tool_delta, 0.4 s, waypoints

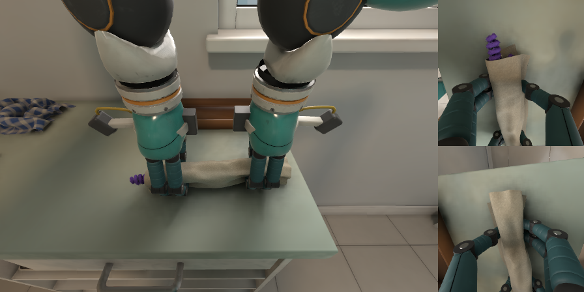R 65 229 193, 0 99 14, -1 14 -99, 20, tips 0 -18 144, 12 19 145, -12 19 146. L -70 229 182, 0 99 11, 1 -11 99, 24, tips 0 20 144, 12 -21 145, -12 -21 145. Base. Head 0 42. Camera 1049, 0 67 74, 100 0 0

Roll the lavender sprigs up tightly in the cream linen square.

R500499500500500500510t500494502i500505501m500504501 L500500500500500500501t500501501i500500501m500500501 B500500500
